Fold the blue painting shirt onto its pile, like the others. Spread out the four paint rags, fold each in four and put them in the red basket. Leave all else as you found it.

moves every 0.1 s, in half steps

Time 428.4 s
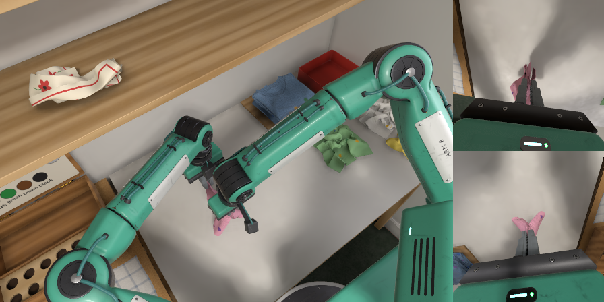C554 R487694341490599514420500441002e573602366 L473693362505600494581500559008e428637283

R486484488 L486484488
R494492495 L493492493
hold
hold
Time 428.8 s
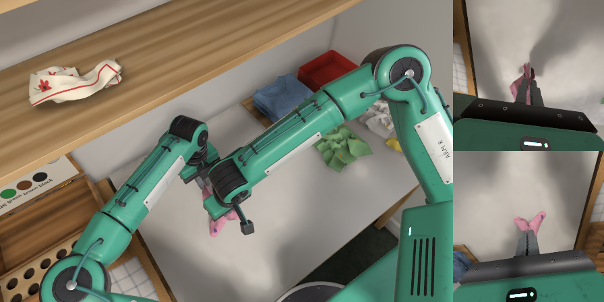C554 R486692340490599514419500441002e571602365 L471691361505600494581500559008e428636281

L504502499
hold
R504504499 L504502499
R510510503500500503500 L508508504498500501500
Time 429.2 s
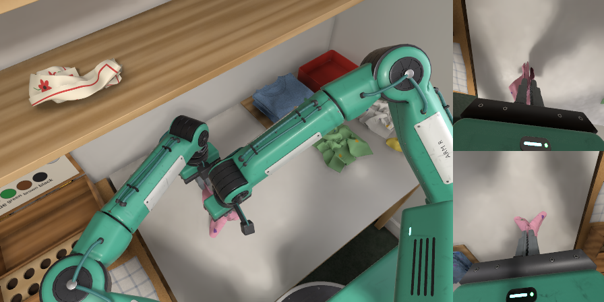C554 R486692340490599514420500441002e571602365 L472692361504600493581500559008e428636281

R516516508 L516516508497500502500
R525524514498500504500 L525526514496500505500
R530530518495500506500 L531530520496500505500
R536532523495500506500e534504530 L536532523496500505500e525500546
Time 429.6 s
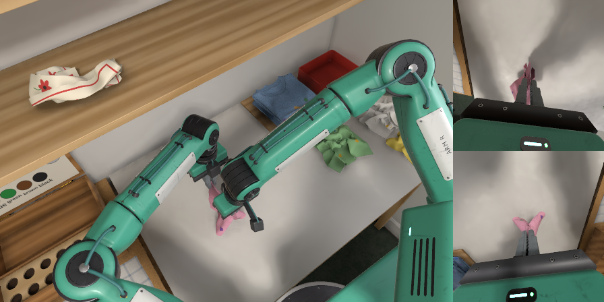C554 R490697343487598512420496441002e575603369 L476696364502600491581504559008e430637287

R540528526495500506500 L540530526496500508500
R543524526496500508500 L543524526496500508500
R546522526496500508500 L544522528495500506500
R545520529495500506500 L545520529496500505500
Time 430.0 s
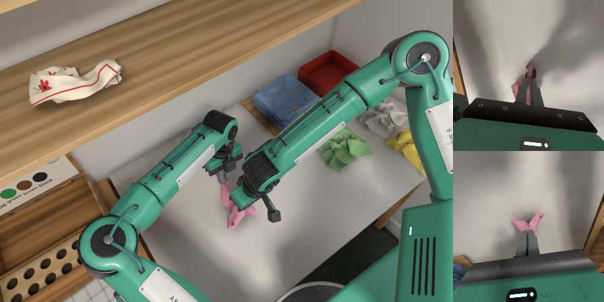C554 R500703350481598508420489441002e584603375 L485702370497599487580511559008e437637298

R545518529496500505500e551508530 L545518529497500507500e541498552
R545518529496500505500e551506527 L545516529497500507500e546496551
R547514528496500505500e553506526 L547512528496500505500e545500549
R547514528496500505500e557510528 L548514530496500505500e546506548
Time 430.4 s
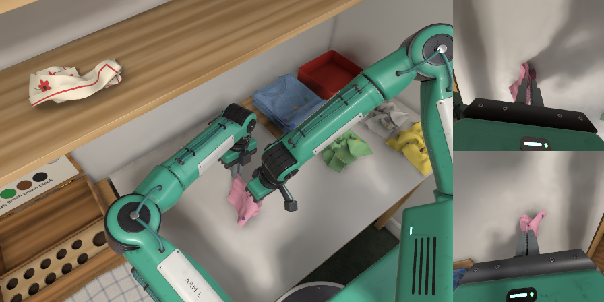C554 R509706356477597505421484441002e595605381 L495705377493598484580516558008e446637309

R547514528496500505500e558512527 L546514531496500505500e548506547
R545516529496500505500e557516526 L545514529496500505500
R545516529496500505500e557518526 L544516528497500507500
R544520528496500505500e556520524 L544520528497500507500
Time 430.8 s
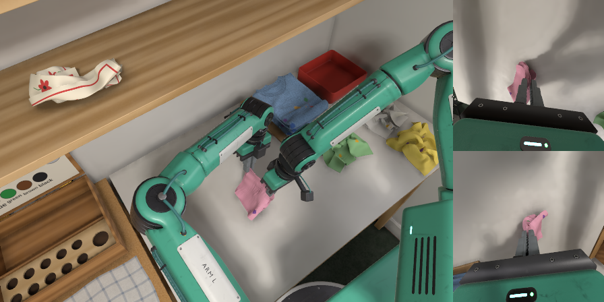C554 R518708362474597502421480441002e608607386 L504708383489598481579520558008e456639318

R544520528496500505500e559524524 L544522528498500504500
R541522527496500505500e562542532 L543522526498500504500
R540524526496500505500e567558539 L541524527496500505500
R541528527496502505500e569566539 L541526527496500505500
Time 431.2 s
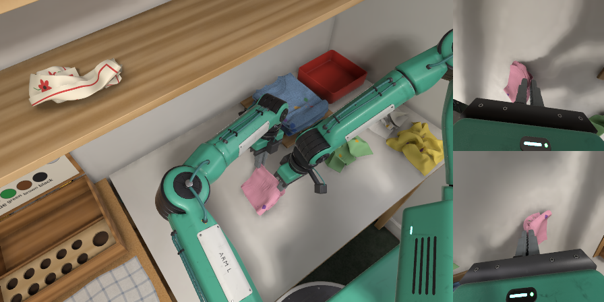C554 R527713368470595499422475442002e621615393 L513712389485597479578525557008e467642326

R540528526496500505500e570566534 L540528526497500507500
R535528522496500505500e561556523 L535528522497500507500
R530528518496500505500e554552518 L530528518496500505500
R522524514498500504500e545548515 L522522514498500504500
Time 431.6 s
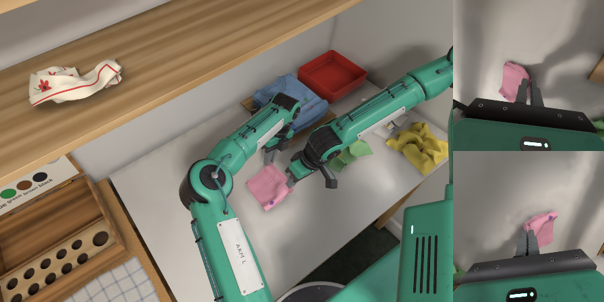C554 R536720374466594496423470443002e634628398 L521719395481595475577530557008e478647333

R516516508500500503500e531536510 L516516508
R507508503 L507510503
L500504497500500500500
hold
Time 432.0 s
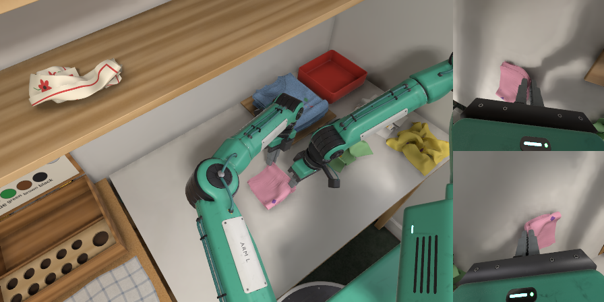C554 R537721375465594496424469443002e638633400 L523721396480595475577531557008e482649335

hold
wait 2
L498500497
R496500498 L496500498
hold
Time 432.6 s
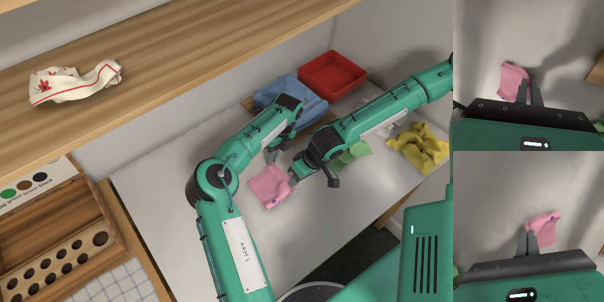C554 R537721375465594496424469443002e638633400 L523720396480595475577531556008e481649334

L498500497
hold
hold
R503504498498500501500 L502502499
R506508501 L506506501498500501500
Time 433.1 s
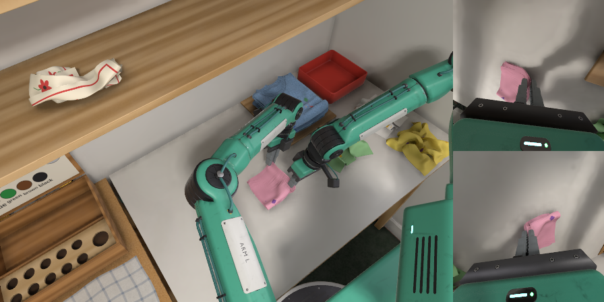C554 R537721375465594496424469443002e639633400 L522720396480595475577531557008e481649334

R510512503500500503500 L510512503
R512516506498500504500 L515518507498500504500
R516520508498500504500e530530504 L516520508498500504500
R517522510498500504500e535544505 L517522510498500504500
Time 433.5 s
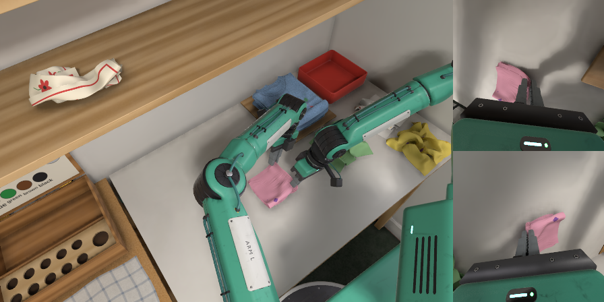C554 R539724377463593494424467444002e643637400 L525723397478594474576533556008e486652337

R517522510498500504500e537544503 L517522510498500504500
R516520508498500504500 L516520508498500504500
R513516508498500504500 L513516505498500504500
R508512504 L510512503
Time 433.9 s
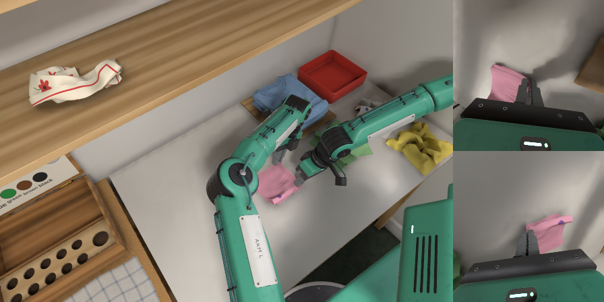C554 R543728380460591493426463444002e650644400 L529728400476593471575537555008e493656339

R504510502498500501500 L504508502
R502506499
hold
hold
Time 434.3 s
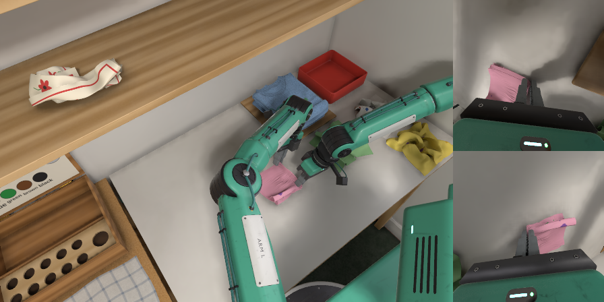C554 R544729380460591492426462445002e651645400 L529729401475593471575537555008e494657339

hold
R503500500500500500514 L504498502500500500508
R508498504500500500530 L508498504500500500524
R512496506 L513496505
R513494505502500499510 L513494505500500500503
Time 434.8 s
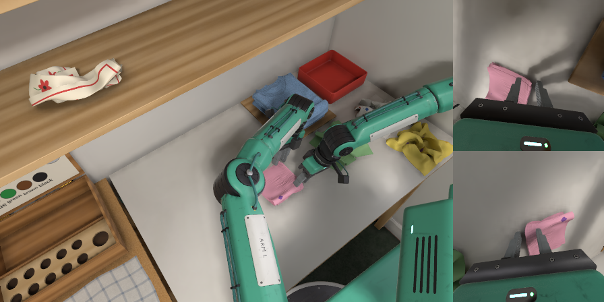C554 R545729381460591492426462445032e653646400 L531728402475592471575537555032e497658340

R511492505 L511492505
R507488503 L507490503
R507476503 L507478503
R507462503500500500506 L508462501500500500503e516480498
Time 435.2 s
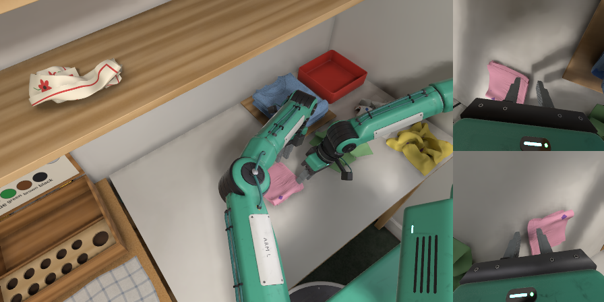C554 R547725383460591492425463445035e657645398 L533725403475592471575537555035e499657340

R507454503500502500500 L508448501502498499500e513472498
R508456501500506497500 L504442499504494495500e498466494
R504474499501512492500 L491446491507488485500
R501492494501518487500 L476454480510480476500
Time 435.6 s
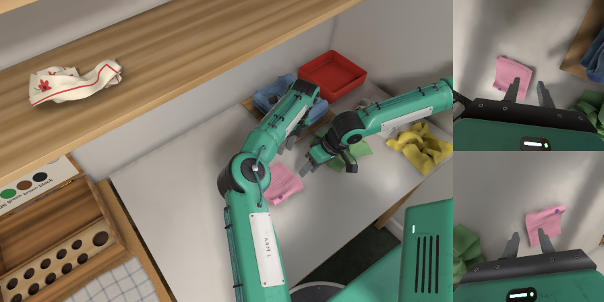C554 R549717384462592494422465448041e659641396 L534714403481594472574532559038e496650339

R499500491501522487500 L460460467510476473500
R500502490501524487503e471470501 L447464456510476473500
R504502488502522486500 L443468450513476474500e374478442
R502502486502522486500 L439470448512476472500e377484433
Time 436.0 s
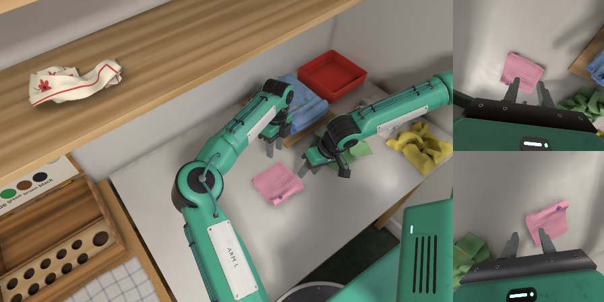C554 R549717382471596501412473462044e653635397 L524706396504598480566513574038e471644329

R500500490501524487500 L437472449508476473500e387496430
R498502494499524488500 L440476449504474475500e402502430
R499502496497524490500 L444478449499472478500
R499502496496526491500 L446476445495472479500
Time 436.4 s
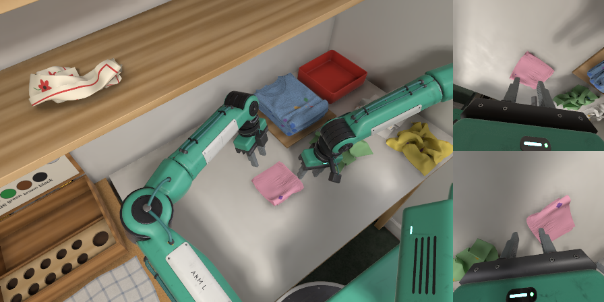C554 R549717381479598504404481479044e646631397 L511700385525596486552499585038e448644313

R498500494494526492500 L447476439492472479500
R498500494494526492500 L447478435492470479500e430510422
R498500494494526492500 L447482432491470480500e434506414
R498502494494526492503 L448482429491470480500e439510411
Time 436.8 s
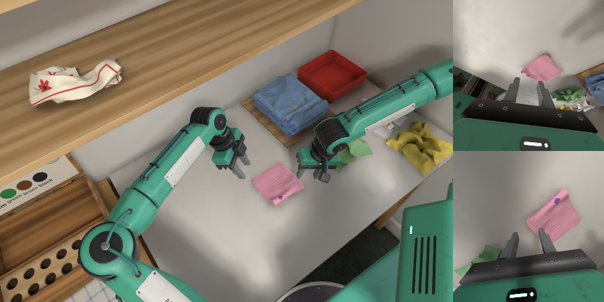C554 R549716380486599504401486499044e641629397 L500695372542590489532497595038e433646296

R499502496494524492500 L450486430492472481500e443514406
R499502496494522492500 L454488435493474483500
R499500496495518493500 L463490448495480486500
R500502497498514494500 L473494462496486491500
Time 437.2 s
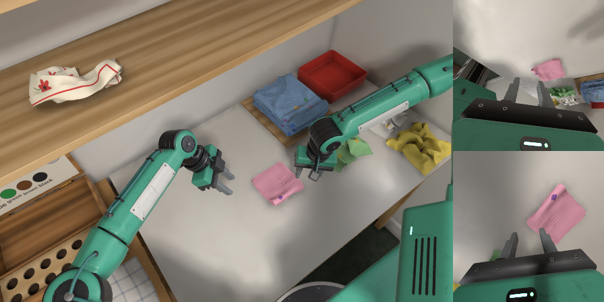C554 R548717379492600501401492515047e637627398 L490692359555583494513499599038e422649277

L487498482
R502502499500502500500 L498500494499498498500
hold
hold
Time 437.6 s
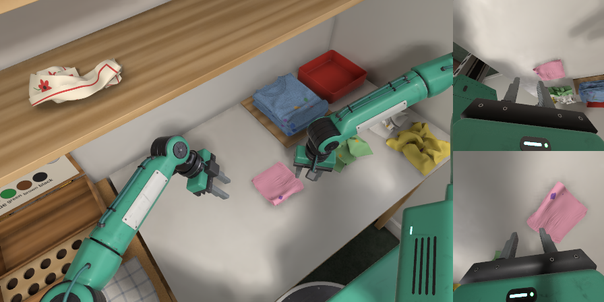C554 R548717379493600501402493519047e636627398 L488691357557582495510500600038e421650273

hold
hold
R495506496
R488514494
R483522493
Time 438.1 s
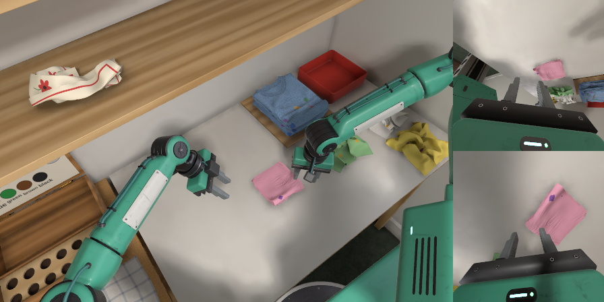C554 R546718379493600501402493518047e634627398 L488691357557582495510500600038e421650273

R481528491
R485536493
R492538496e476510507
R499540498e483512507
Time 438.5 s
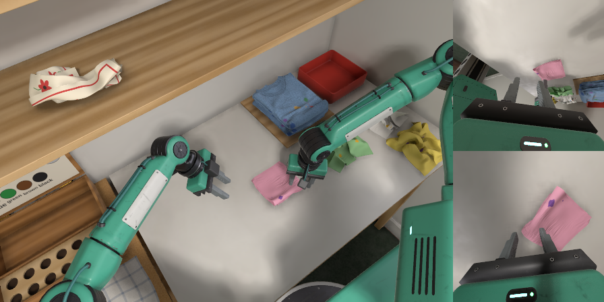C554 R544726378493600501402493518047e628629400 L488691357557582495510500600038e421650273

R500538497
R502532499
R502522499e499524508
R502512499e505520507
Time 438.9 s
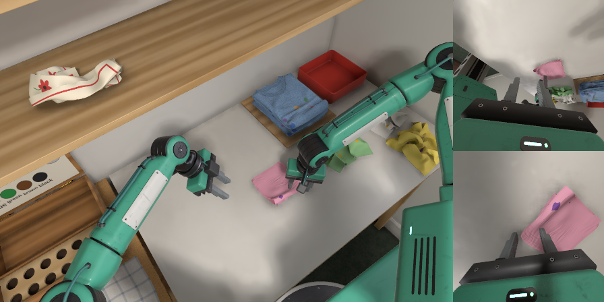C554 R544732378493600501402493518047e626633401 L488691357557582495510500600038e421650273

hold
hold
R500500497500500500493
hold
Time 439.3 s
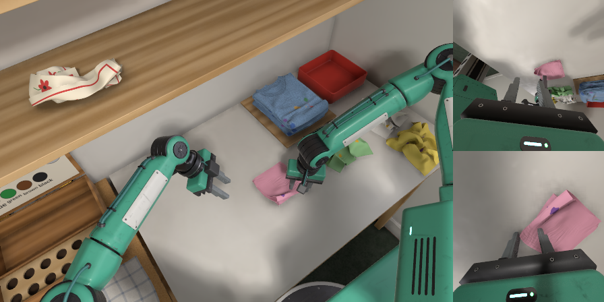C554 R544732377493600501402493518040e627634402 L488691357557582495510500600038e421650273

hold
R502502499
R502502499500500500494
hold
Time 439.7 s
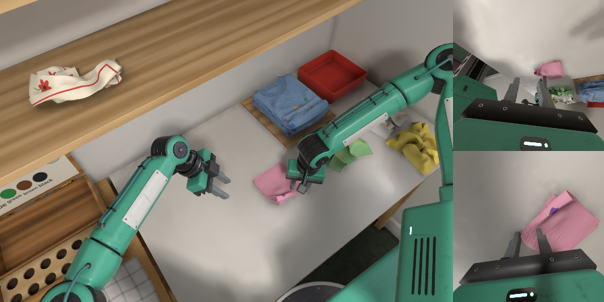C554 R544732378493600501402493518034e627634402 L488691357557582495510500600038e421650273

hold
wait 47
R502502499500500500494
hold
hold
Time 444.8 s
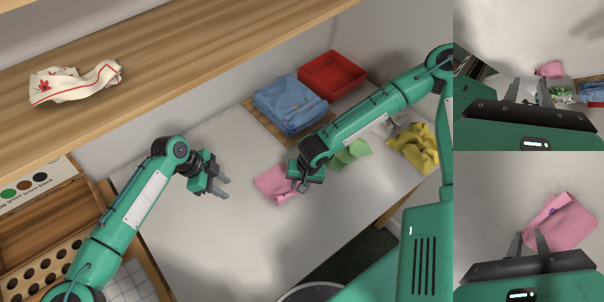C554 R544732378493600501402493518028e627634402 L488691357557582495510500600038e421650273

R502502499500500500497
hold
hold
R500502497500500500496
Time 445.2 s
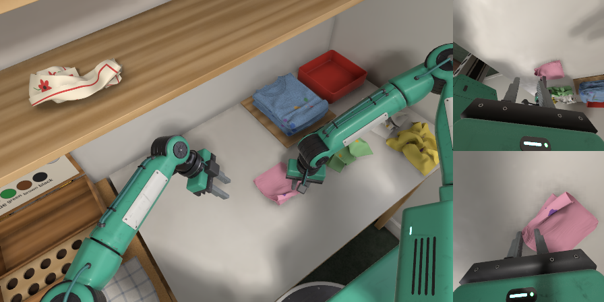C554 R544732378493600501402493518021e627634402 L488691357557582495510500600038e421650273

hold
R500502500500500500494
hold
R502502499500500500497
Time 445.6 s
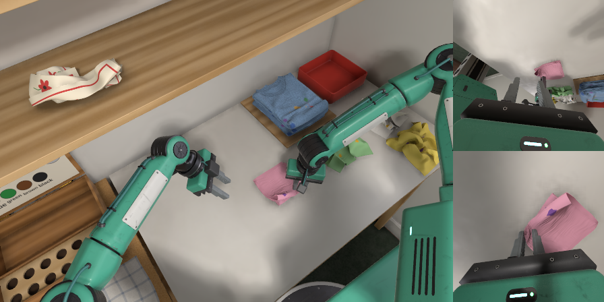C554 R544732378493600501402493518013e627634402 L488691357557582495510500600038e421650273

R502502499500500500492
R500502497500500500493
hold
hold
R502502499
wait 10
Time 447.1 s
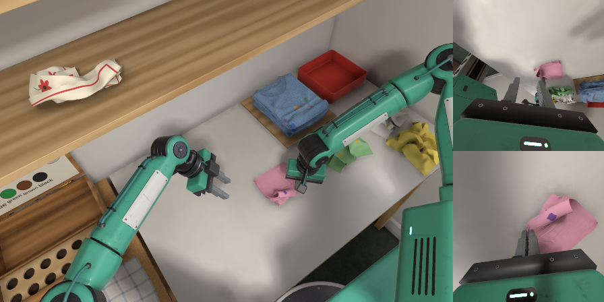C554 R544732378493600501402493518004e627634402 L488691357557582495510500600038e421650273

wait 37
R502500499
R502498499
hold
hold
hold
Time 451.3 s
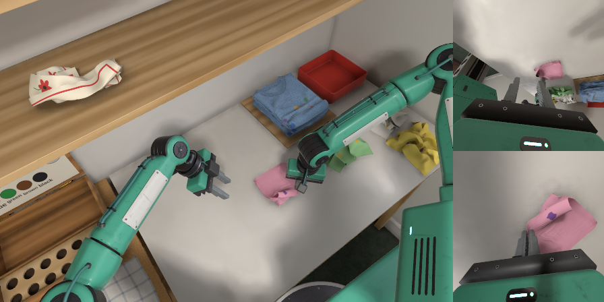C554 R544731378493600501402493518004e627634402 L488691357557582495510500600038e421650273

R497490500
R494478499
R490466500501500502495
R488456501
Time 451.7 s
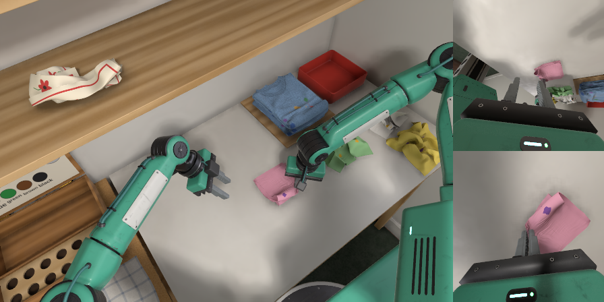C554 R542727378493600501402493518004e627632401 L488691357557582495510500600038e421650273

R487448502
R482446503e494470487
R480446502
R475444503 L500502497
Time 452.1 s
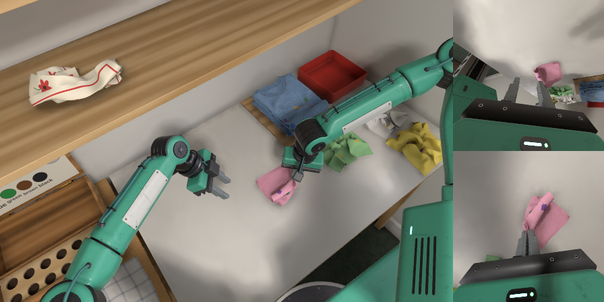C554 R539715378493600501402493518003e627627399 L488691357557582495510500600038e421650273

R473446504
R473446504
R478446503
R481446504
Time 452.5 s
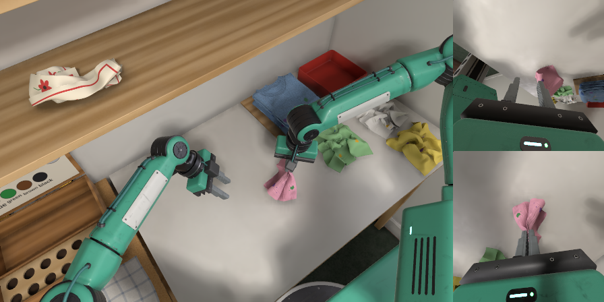C554 R533703380493600501402493519003e625623397 L488691357557582495510500600038e421650273

R489444505501504502500e500474486
R500442507501508502500e510472483
R510438510501510502500e521476485
R515440514501514504500e528482488
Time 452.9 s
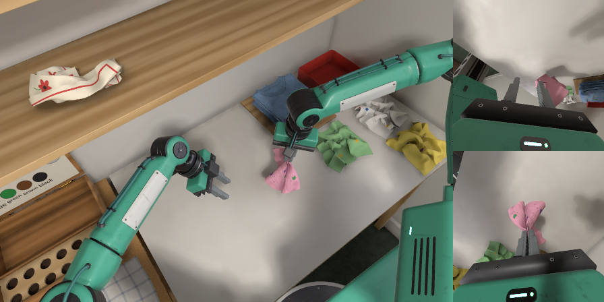C554 R532690381492600502403492523003e627617394 L488691356557582495510500600038e421650273

R518448515501516504500e531484488
R520460515502518503500
R524472517502522503500 L502502499
R528478519503528505500
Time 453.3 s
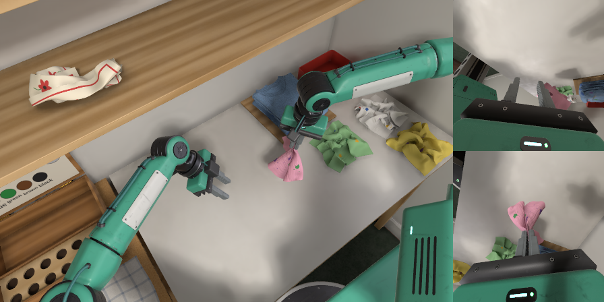C554 R535681385490599504407489534003e635615391 L488691356557582495510500600038e421650273

R532482521503530505500
R535482522503530505500
R535486522502530503500
R535492522502526503500e535498487
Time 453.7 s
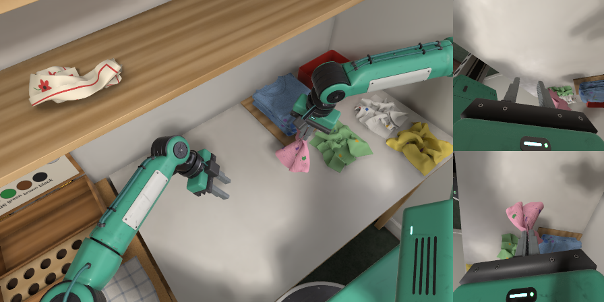C554 R542677389487599509417485553003e643614389 L488691357557582495510500600038e421650273

R530498518502520503500e529498489
R522498511501514502500
R512500504500508500500
hold
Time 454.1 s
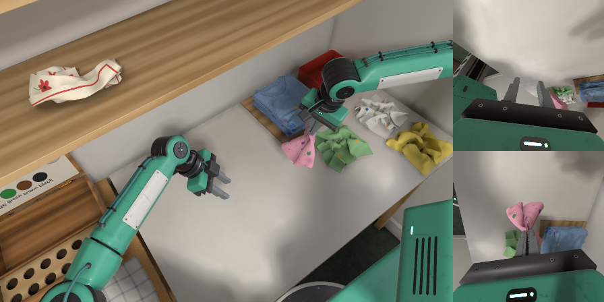C554 R548676393487599511425483564003e648614387 L488691357557582495510500600038e421650273

hold
hold
hold
hold
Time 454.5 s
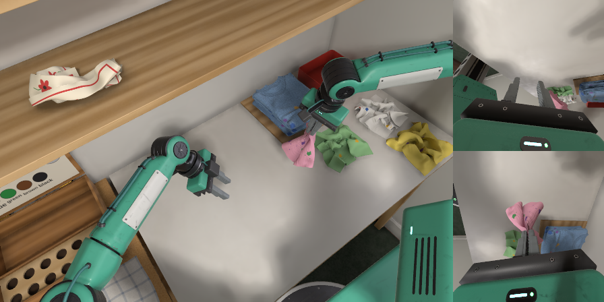C554 R548676393487599511425483564003e648614387 L488691357557582495510500600038e421650273

hold
hold
hold
hold
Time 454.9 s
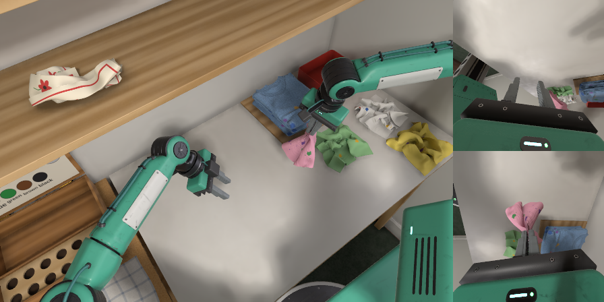C554 R548676393487599511425483564003e648614387 L488691357557582495510500600038e421650273

hold
hold
hold
hold
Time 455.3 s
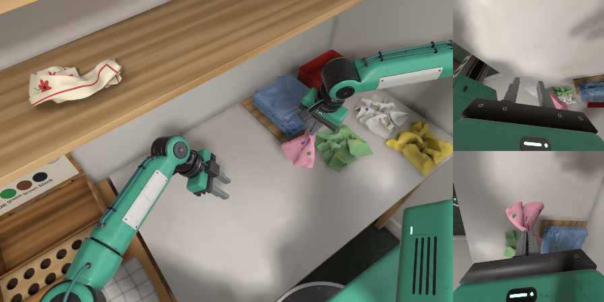C554 R548676393487599511425483564003e648614387 L488691357557582495510500600038e421650273

hold
hold
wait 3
R513500508502504503500
R525498519506510505500
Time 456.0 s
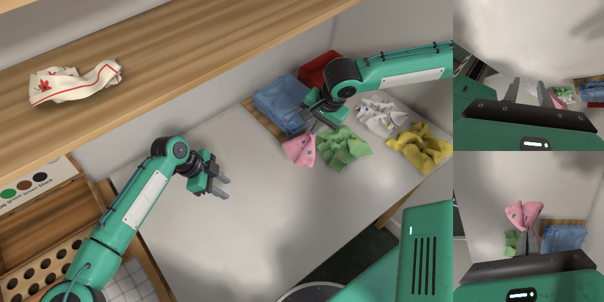C554 R549676394487598512426482565003e650615387 L488691357557582495510500600038e421650273

R541494530510516507500
R549494539513522508500
R557494546513526508500e559518483
R560494551514526510500e559520480
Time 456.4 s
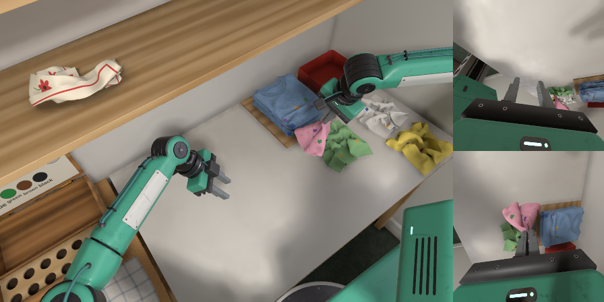C554 R560674403483596524439471574003e661618384 L488691357557582495510500600038e421650273

R561494552514526510500e560532484
R560494553517528510500e555550495
R558496554517528510500
R558496554516526508500
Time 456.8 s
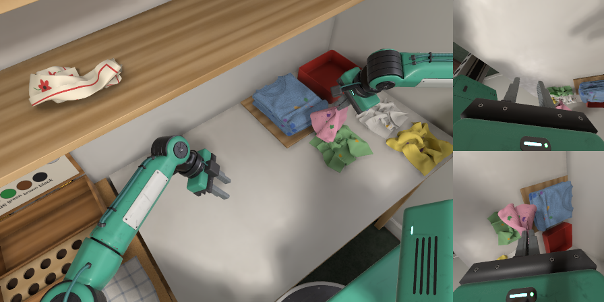C554 R573673415482591538457458580003e674628382 L488691357557582495510500600038e421650273

R557496553514526510500
R555496554516526508500e537548493
R555498557517526507500
R556500561518526505500
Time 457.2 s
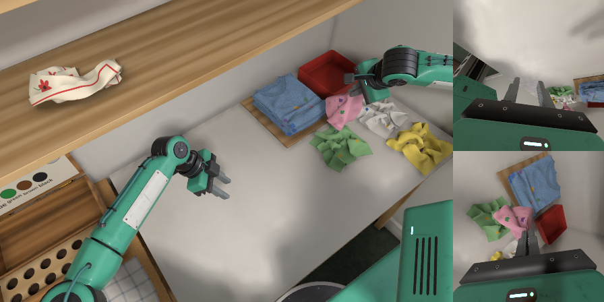C554 R585672428485585551476447581003e683638379 L488691357557582495510500600038e421650273

R553502565518524502500
R550502567518524502500
R547502570518524502500
R545502571518524502500
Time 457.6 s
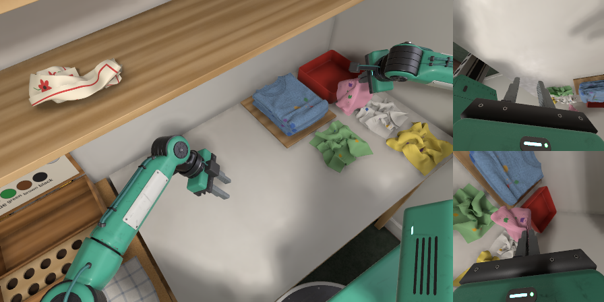C554 R596673443494577563490437577003e687644378 L488691357557582495510500600038e421650273

R541504572520524503500
R535504571518522505500
R528502568516520501500e489514515
R521500568513518501500
